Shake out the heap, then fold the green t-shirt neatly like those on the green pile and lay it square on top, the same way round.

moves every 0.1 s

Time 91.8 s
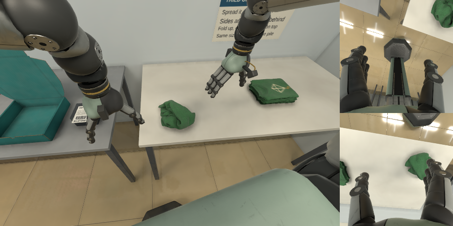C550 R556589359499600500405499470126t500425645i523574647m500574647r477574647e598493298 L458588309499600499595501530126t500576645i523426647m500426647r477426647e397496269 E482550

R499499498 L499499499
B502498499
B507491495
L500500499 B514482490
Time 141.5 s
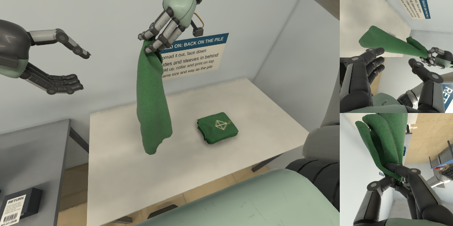C550 R485539344429566476532500405000t500502642i523487639m500514651r477486639e597518319 L444546323557566548554425539056t500538645i523465647m500464646r477464647e360517225 E482550

L498509498490494488500
R501497498 L498508498490495488500
L498509498491495488500
R500498499 L498510498491494488500
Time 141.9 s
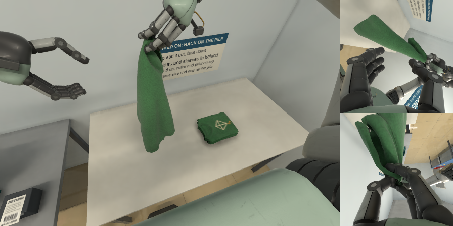C550 R485539344429566476532500405000t500502642i523487639m500514651r477486639e597518319 L443550322565562544536424554056t500538645i523465647m500464646r477464647e358523224 E482550

R500497499 L498511498491494488500
L499511498491494488500
R501498498 L499512497490494488500
R501498498 L499513497490494488500
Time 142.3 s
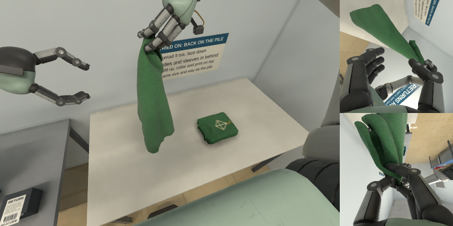C550 R485538344429566476532500405000t500502642i523487639m500514651r477486639e597517319 L442555322572555541515429569056t500538645i523465647m500464646r477464647e356529222 E482550

L499514498491494488500
R501498499 L499514499491494488500
R501498499 L499515498491494488500
R501498499 L499516498491494488500
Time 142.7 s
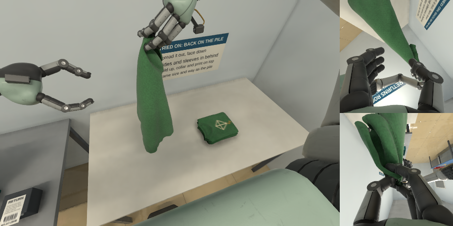C550 R485537344429566476532500405000t500502642i523487639m500514651r477486639e596517319 L442562322578548541496439579056t500538645i523465647m500464646r477464647e354535219 E482550

R501498498 L500516498491494488500
R501498498 L500517499490494488500
L500518499490494488500
L499519498491494488500
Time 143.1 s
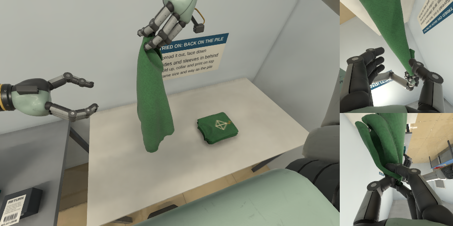C550 R485537344429566476532500405000t500502642i523487639m500514651r477486639e596517319 L441569322582539542478454586056t500538645i523465647m500464646r477464647e354541217 E482550

R501499499 L500519498491494489500
L500520498491494488500
R501498498 L500521498491494488500e500507498
L500522498491494488500
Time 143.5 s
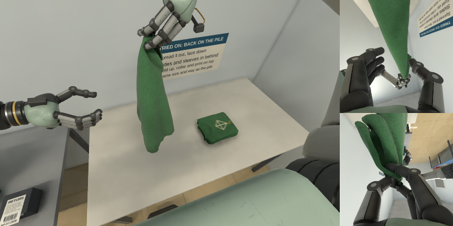C550 R485537344429566476532500405000t500502642i523487639m500514651r477486639e596517319 L441578321584531544464472589056t500538645i523465647m500464646r477464647e353545215 E482550

L500522499491494488500
R501499499 L500523499491494488500
L501523498491495489500
L501519498493496491500
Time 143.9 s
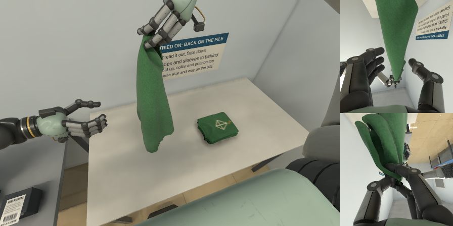C550 R485536344429566476532500405000t500502642i523487639m500514651r477486639e596516319 L441588321585523548453492588056t500538645i523465647m500464646r477464647e353549215 E482550

L501514499495496494500
L501507499497498497500
hold
hold
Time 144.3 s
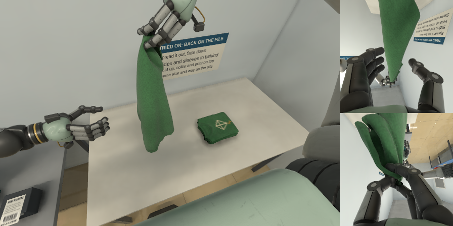C550 R485536344429566476532500405000t500502642i523487639m500514651r477486639e596516319 L441592321585520549450500586056t500538645i523465647m500464646r477464647e353551215 E482550

hold
hold
R502499499 L501499500
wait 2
L501499499
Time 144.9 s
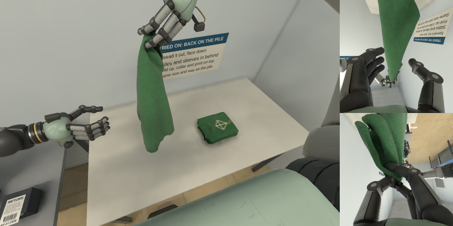C550 R485536344429566476532500405000t500502642i523487639m500514651r477486639e596516319 L441591322585520549450500586056t500538645i523465647m500464646r477464647e353551215 E482550

hold
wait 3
R501500499503498501500 L501502499
R501500499505495502500 L500505499
R501501498508491503500 L499509499500499500500
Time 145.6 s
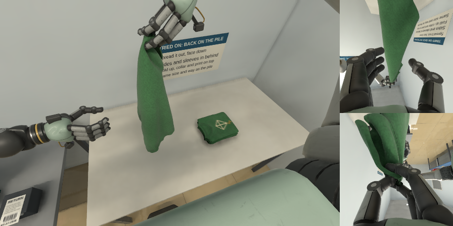C550 R485536344429566476537505407000t500502642i523487639m500514651r477486639e596516319 L441593322585520549450500586056t500538645i523465647m500464646r477464647e353551216 E482550

R500501498511488503500 L499511499500499501500
R500502497512487503500 L499512499500499501500
R500502497511487503500 L498513499499499501500
R500502498511487503500 L498513500
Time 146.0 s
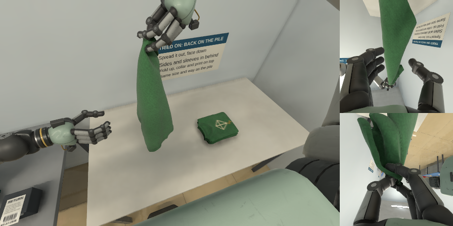C550 R485538344431568474553522418000t500502642i523487639m500514651r477486639e595515318 L440599322584522550448500586056t500538645i523465647m500464646r477464647e353552217 E482550

R501501498512487503500 L498513500500499501500
R501501498512487503500 L499513499500499501500
R501502498511488503500 L499512499500499501500
R501502498511488503500 L499512499
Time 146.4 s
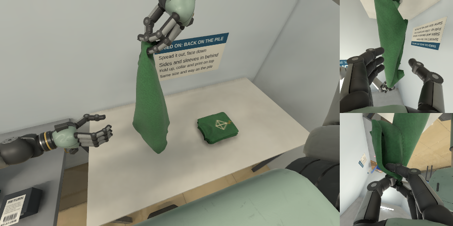C550 R485539344434570473566538435000t500502642i523487639m500514651r477486639e594512318 L439605322583523551447499585056t500538645i523465647m500464646r477464647e353553218 E482550

R500502497511487503500 L498513500499499501500
R500501498511487503500 L498512500e500500507
R500501498512487503500 L498513499500498501500e501501507
R501502498512487503500 L498513499
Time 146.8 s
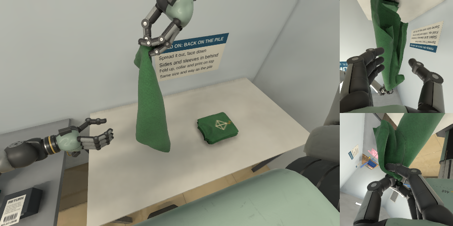C550 R485540343436572472575550457000t500502642i523487639m500514651r477486639e593510317 L438611322581524553446499584056t500538645i523465647m500464646r477464647e353554220 E482550

R501502497512487504500 L499513499499499501500
R501502497511488504500 L499512499
R501502498511487503500 L499512500500499501500
R500502498512487503500 L499513500
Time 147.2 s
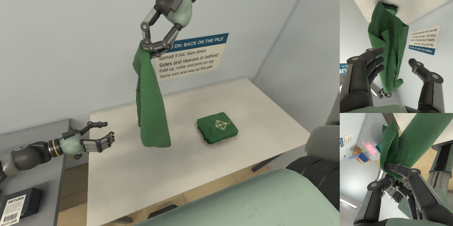C550 R484542343438574473578559482000t500502642i523487639m500514651r477486639e592508317 L437617323581525554445499583056t500538645i523465647m500464646r477464647e353556221 E482550

R500501498512487503500 L498513499500499501500
R500501498511488503500 L498512499499499501500
R501502497511488503500 L499512499
R501502497512487503500e498493496 L499513500500499501500
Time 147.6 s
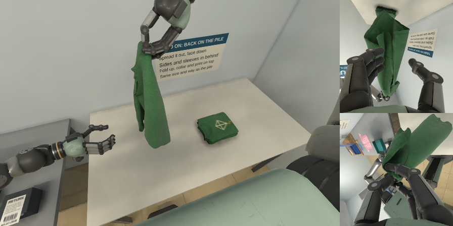C550 R484543342440576474577564507000t500502642i523487639m500514651r477486639e592506316 L436623323580526554444499583056t500538645i523465647m500464646r477464647e354558223 E482550

R501501498512487503500t500520486 L499513500
R501501498511487504500 L498512500499499501500
R500502498511487504500 L498512499
R500502498511487503500 L499512499500499501500
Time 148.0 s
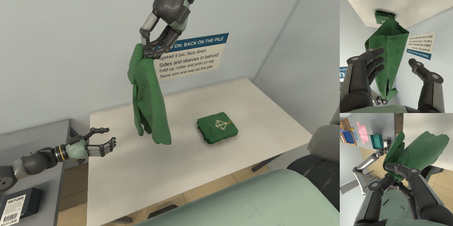C550 R484544342441577475570564533000t500503642i523487639m500515651r477486639e592504314 L435629323579528555443500582056t500538645i523465647m500464646r477464647e354560225 E482550

R501502497512487503500 L499512500
R501502497512487503500 L498513500500498501500
R501501498512488503500 L498513499e501502508
R501501498511488503500 L499512499499499501500
